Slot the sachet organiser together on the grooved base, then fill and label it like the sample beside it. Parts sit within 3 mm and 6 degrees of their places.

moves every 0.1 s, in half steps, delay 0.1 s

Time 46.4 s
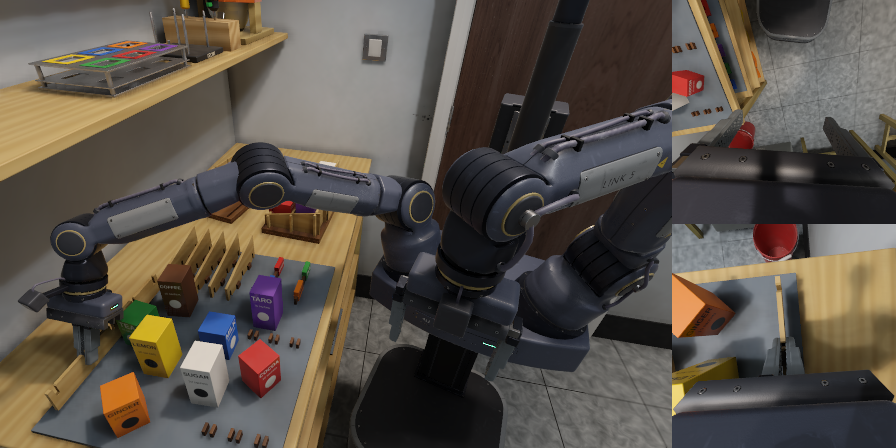C535 R393650354493593464402500520006e471576395 L536602325500600500590500456110e608533355

R504410501
R505418509
R510440530
R517468555
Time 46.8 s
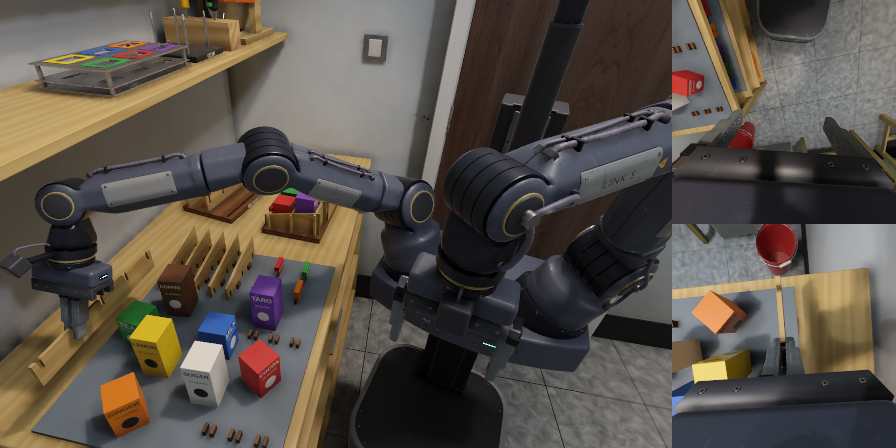C535 R394635356493593464402500520006e473569398 L536602325500600500590500456110e608533355

R522488581500502500500
R527496598502504499500e525446532
R532498607502504499500
R533498611502504499500
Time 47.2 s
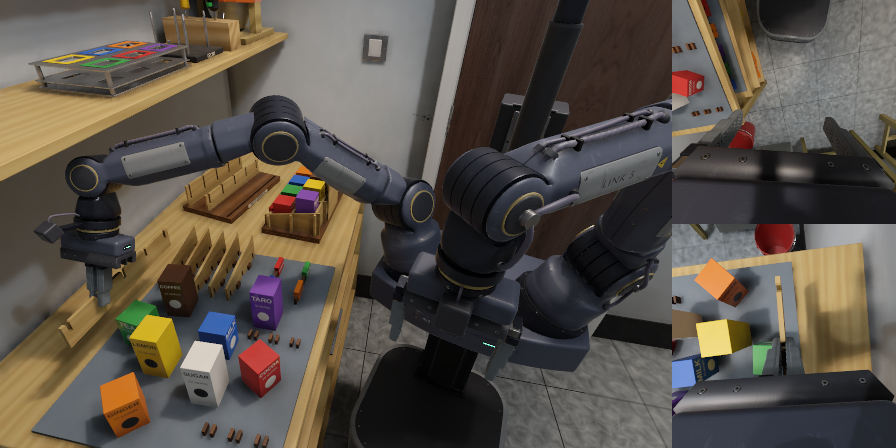C535 R398633375492593464402500522006e478557405 L536602325500600500590500456110e608533355

R530498610502504499500
R529500612
R531500612502504499500
R530500610502504499500
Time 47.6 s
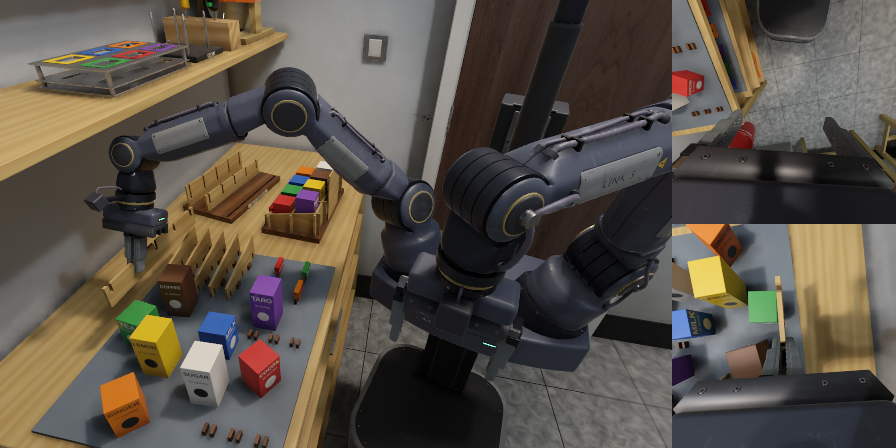C535 R404634398491593465403500524006e482550415 L536602325500600500590500456110e608533354

R530498610502504499500
R530498608502502499500
R530500608502504499500
R530500610502504499500
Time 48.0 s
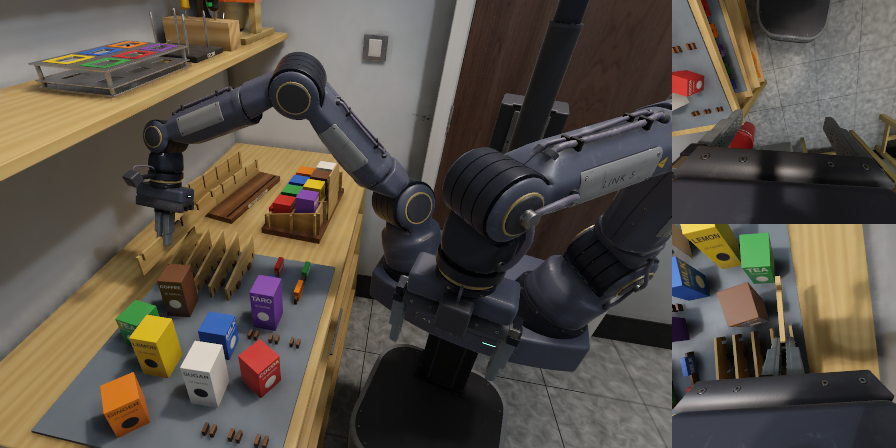C535 R410634421490594466404500527006e484546424 L536602325500600500590500456110e608533354

R532498609502504499500
R533498611502504499500
R530500610
R530500610502504499500
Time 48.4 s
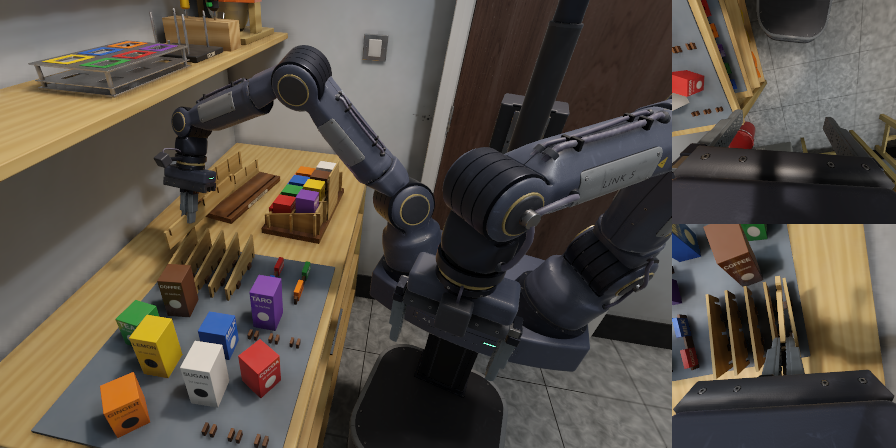C535 R415634444490594467404500529006e485545431 L536602325500600500590500456110e608533354

R529500612
R530500610502504499500
R530508608502504499500
R529516606502504499500
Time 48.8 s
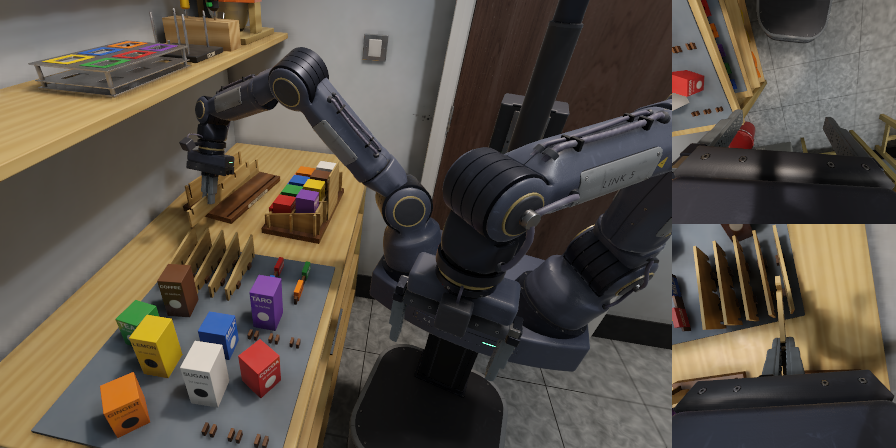C535 R421635467489594468405500532006e482548439 L536602325500600500590500456110e608533354

R529526606
R532532607502504499500
R531534604
R528534600502504499500
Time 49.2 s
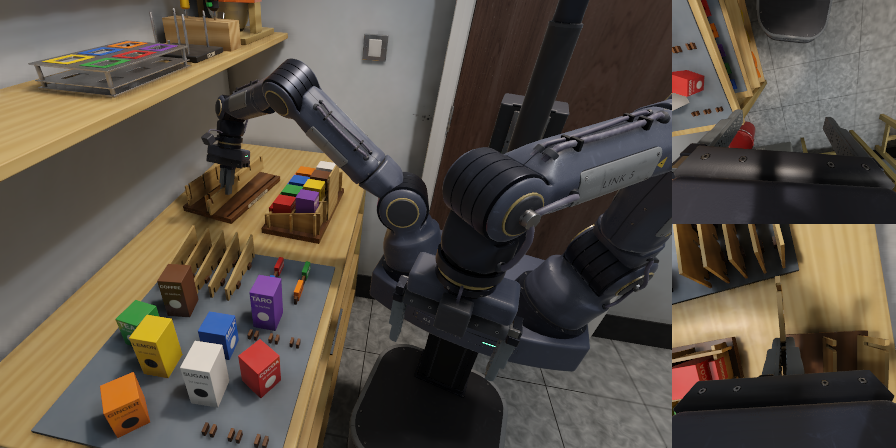C535 R426642488489595469406500534006e477557449 L536602325500600500590500456110e608533354

R524534589
R520534573502502501500
R515532546502502501500
R509530525e487528514
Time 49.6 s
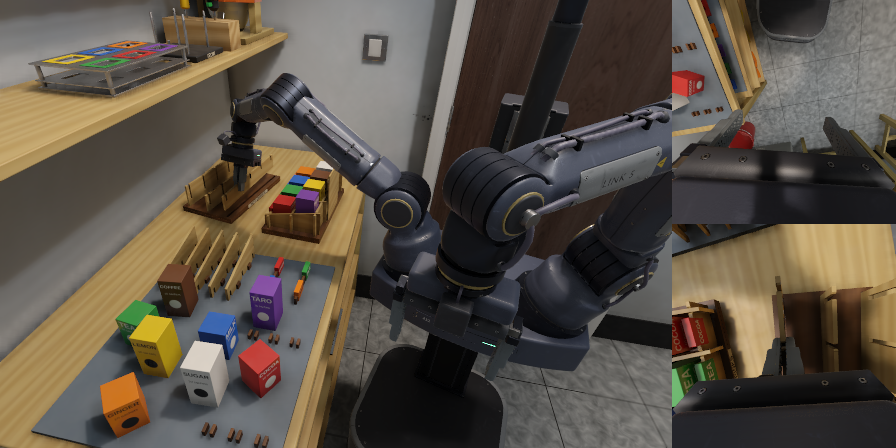C535 R430649504489595470407500536006e474565458 L536602325500600500590500456110e608533354

R504518507
hold
hold
hold
R502500501
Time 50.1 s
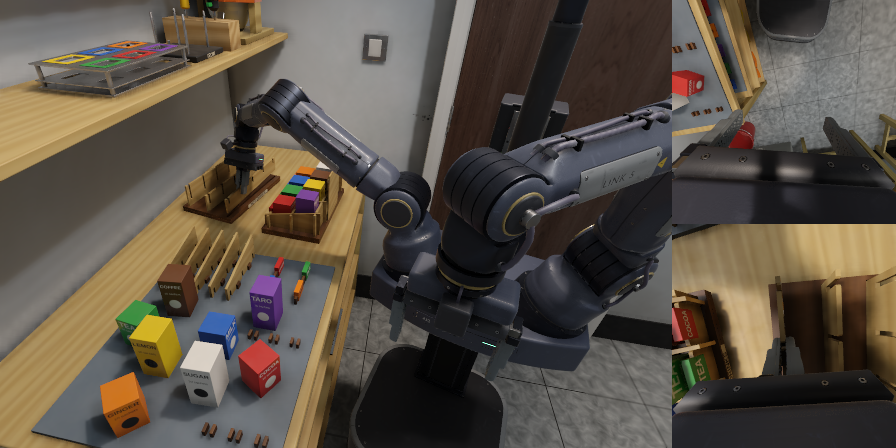C535 R430652505488595471407500536006e473567458 L536602325500600500590500456110e608533354

R502504499
R502510499
R502510499
R502506501
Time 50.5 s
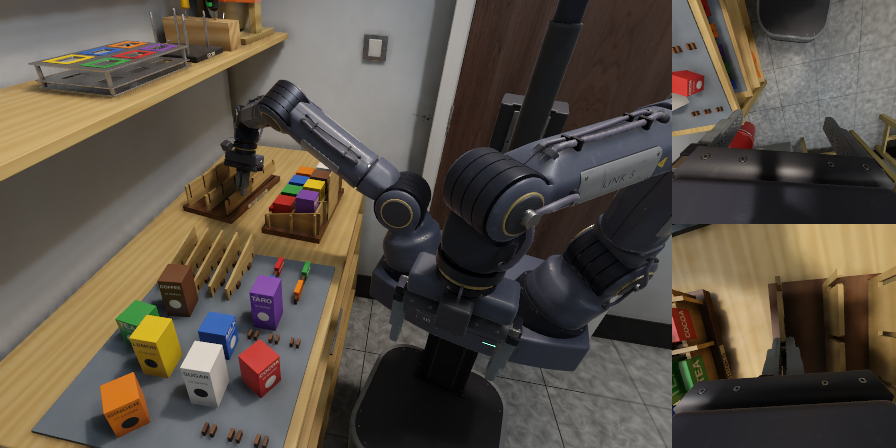C535 R430654504489595471407500536006e473568458 L536602325500600500590500456110e608533354

R502502499
R504502499
R505502496
R507502496500500500500
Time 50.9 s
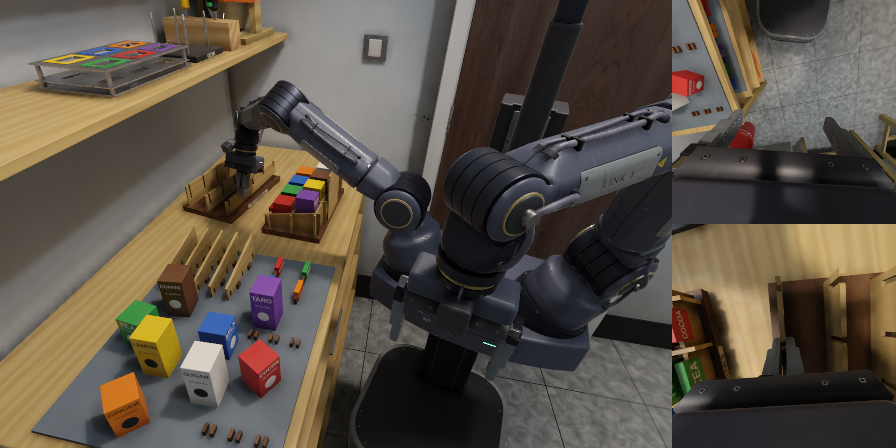C535 R431654504488595470407499536006e473568459 L536602325500600500590500456110e608533354

R505502496
R503504497498500499500
R501506496496498499500
R499506496
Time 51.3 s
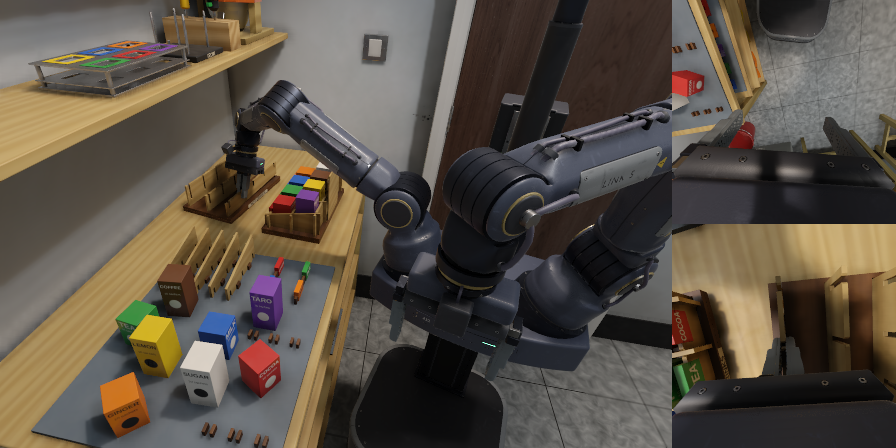C535 R430655504488595470407500536006e473568459 L536602325500600500590500456110e608533354

R501504498496500501500
R502502499496500501500
R502502501494500502500
R503502503
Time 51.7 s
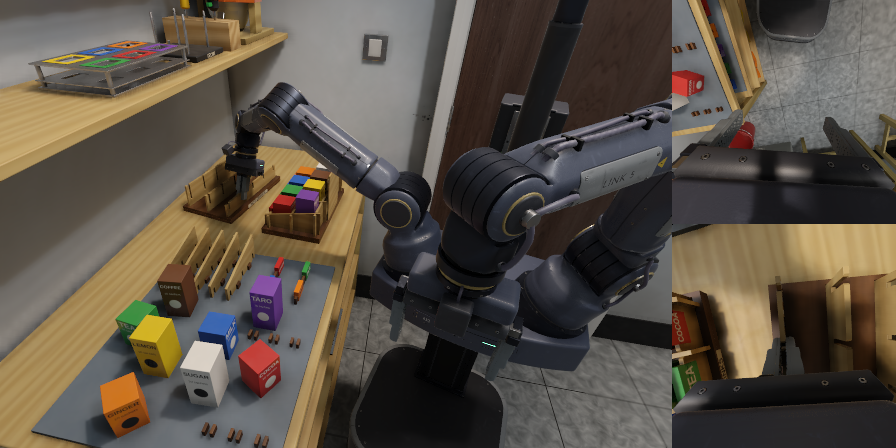C535 R430656503487593467407500536006e472570460 L536602325500600500590500456110e608533354

R503502503
hold
hold
R502498501501500502513
hold
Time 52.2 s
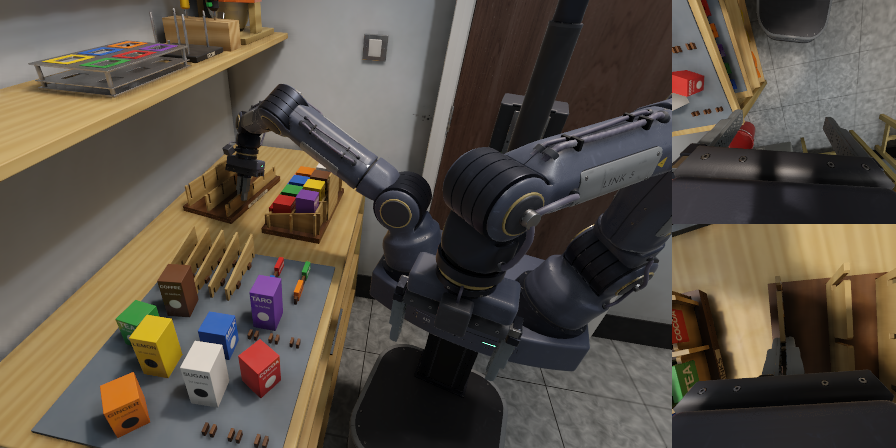C535 R430657504487593466407500536006e472570461 L536602325500600500590500456110e608533354

hold
hold
hold
R502482499
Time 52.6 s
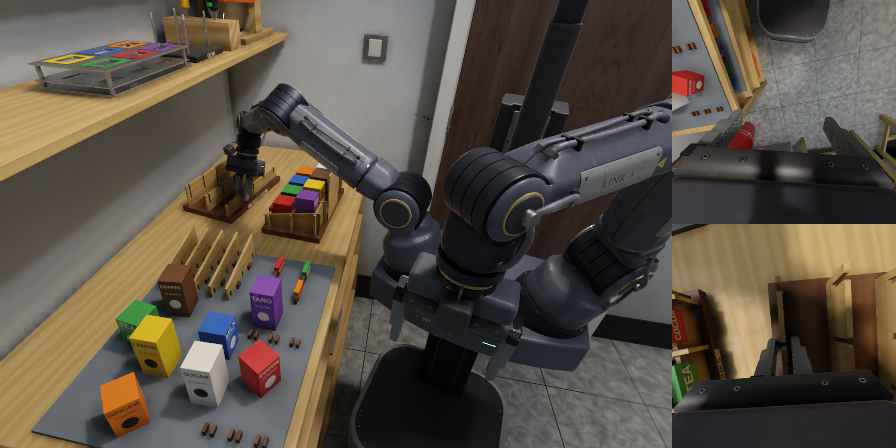C535 R430657504487593466407500536019e473570461 L536602325500600500590500456110e608533354

R502460499
R501442496
R499440490503500497507
R495450474511498495500
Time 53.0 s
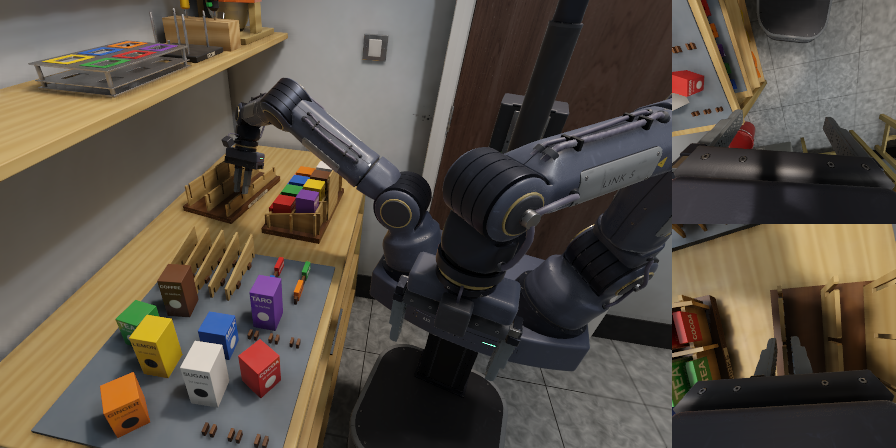C535 R430647503487594467407500536019e475565459 L536602325500600500590500456110e608533354

R487472454521496492500
R483488436528494490500
R477494425534494489500
R476494421536494488500
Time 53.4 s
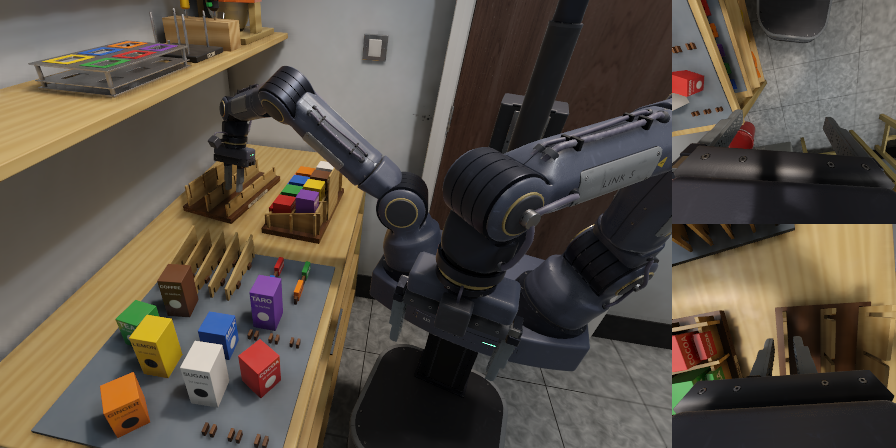C535 R426644491494599485405500533026e476556443 L536602325500600500590500456110e608533354

R476492421534494487500
R476490421534494489500
R476492421536494488500
R476492421536492488500e497510407
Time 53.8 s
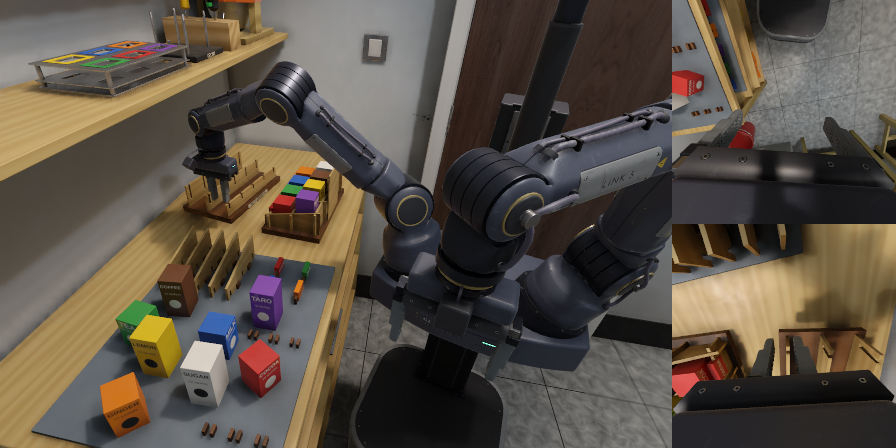C535 R421642472504599514404500528026e478552426 L536602325500600500590500456110e608533354

R474490420537492490500e496520404
R475488424537494490500
R477488423537494490500
R474488422537494490500
